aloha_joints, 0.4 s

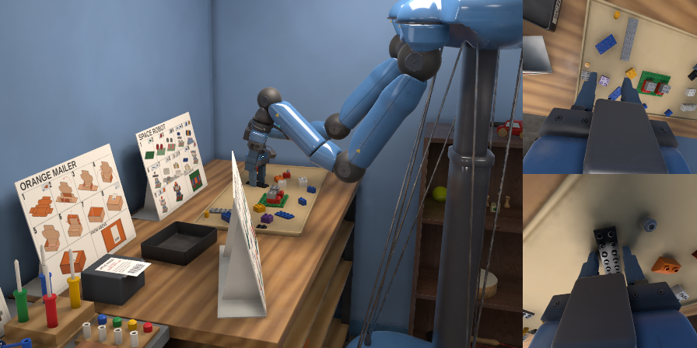R joints 14 32 59 0 -92 16, 609 -346 21, 0 0 -100, -49 -87 0, 43. L joints -18 24 107 0 -114 18, 563 58 207, 27 -9 -96, -1 -100 9, 44. Torso joints 715. Base. Camera 251 1839 706, 15 -95 -28, -99 -16 0
[-0.315, 0.411, 1.872, 0.001, -1.991, 0.318, 0.47, 0.241, 0.565, 1.035, -0.001, -1.597, 0.272, 0.46, 0.715, 0.000, 0.000, 0.000]

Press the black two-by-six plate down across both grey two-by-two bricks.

[-0.315, 0.412, 1.871, 0.001, -1.991, 0.318, 0.47, 0.242, 0.565, 1.034, -0.001, -1.596, 0.271, 0.03, 0.715, 0.000, 0.000, 0.000]
